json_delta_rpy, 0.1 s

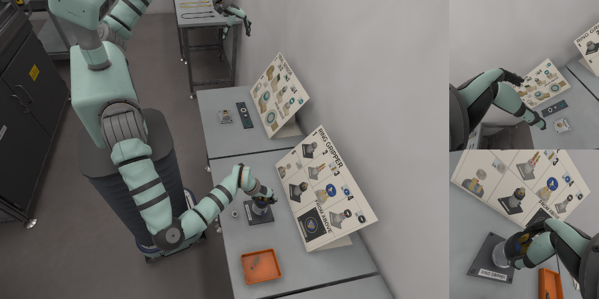R 407 -418 110, 1 3 -100, 87 -49 -1, 51, tips 14 8 105, 19 71 105, 4 72 105. L 475 39 545, 0 0 -100, -100 0 0, 81, tips 13 10 103, 18 -89 104, 3 -90 105. Base. Camera 88 -750 960, 26 57 -78, 92 -39 2

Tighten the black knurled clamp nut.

{"right": {"position": {"x": 0.4, "y": -1.3, "z": 0.0}, "rotation": {"roll": 0.2, "pitch": 0.3, "yaw": -12.1}, "grip": 0.46}}
